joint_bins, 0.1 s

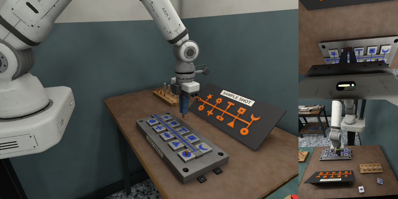R joints 2 43 104 1 34 -16, 597 -14 94, 1 0 -100, 24 -97 0, 6. Torso joints 584. Base. Camera 352 -566 400, 18 90 -40, 98 -22 -4

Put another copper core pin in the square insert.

137 128 128 128 128 118 1 128 128 128 128
